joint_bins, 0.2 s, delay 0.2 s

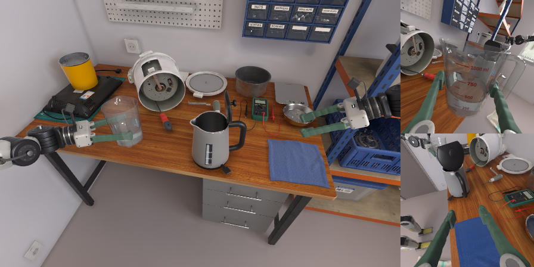R joints 115 28 -128 45 -2 61 -106, 771 -229 972, 9 79 -61, 99 -12 0, 60. L joints 74 61 -81 70 13 47 -102, 679 393 933, 58 -80 -14, -79 -59 16, 115. Torso joints 463. Camera 195 17 1457, 68 14 -72, 20 -98 0

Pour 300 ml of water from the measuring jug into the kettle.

128 128 128 128 128 128 128 124 143 120 119 132 107 138 133 217 128
